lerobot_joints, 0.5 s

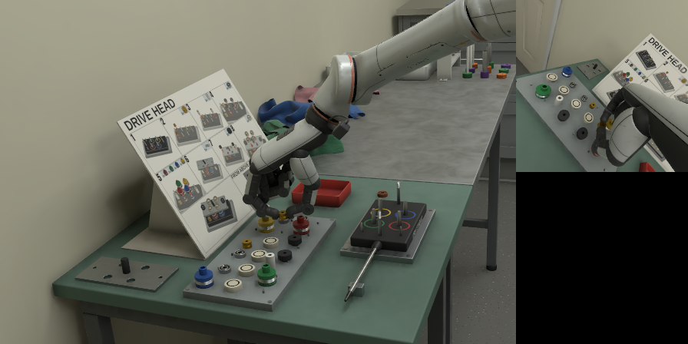R joints 39 14 102 26 44 -75, 594 -310 55, 2 -1 -100, 100 -2 2, 1, tips 24 49 154, 26 82 156, 9 62 91, -14 58 82, -31 58 74. Torso joints 357. Base. Camera 444 875 599, 15 -93 -35, -99 -12 -9
{"j1.pos": 39.4, "j2.pos": 14.3, "j3.pos": 101.9, "j4.pos": 25.9, "j5.pos": 44.1, "j6.pos": -74.6, "grip.pos": 1, "thumb_x.pos": 24.4, "thumb_y.pos": 49.4, "thumb_z.pos": 153.8, "index_x.pos": 25.6, "index_y.pos": 81.9, "index_z.pos": 156.1, "middle_x.pos": 9.3, "middle_y.pos": 61.7, "middle_z.pos": 91.2, "ring_x.pos": -13.7, "ring_y.pos": 58.2, "ring_z.pos": 81.8, "little_x.pos": -30.7, "little_y.pos": 58.5, "little_z.pos": 73.9, "t1.pos": 357.2, "forward.pos": 0.0, "left.pos": 0.0, "turn_left.pos": 0.0}

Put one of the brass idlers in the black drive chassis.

{"j1.pos": 48.8, "j2.pos": 0.8, "j3.pos": 116.8, "j4.pos": 29.2, "j5.pos": 51.3, "j6.pos": -90.8, "grip.pos": 0, "thumb_x.pos": 24.6, "thumb_y.pos": 56.7, "thumb_z.pos": 150.6, "index_x.pos": 26.7, "index_y.pos": 74.6, "index_z.pos": 152.4, "middle_x.pos": 9.3, "middle_y.pos": 64.3, "middle_z.pos": 89.2, "ring_x.pos": -14.8, "ring_y.pos": 60.4, "ring_z.pos": 79.6, "little_x.pos": -30.4, "little_y.pos": 58.8, "little_z.pos": 73.0, "t1.pos": 357.1, "forward.pos": -0.1, "left.pos": -0.1, "turn_left.pos": 0.0}
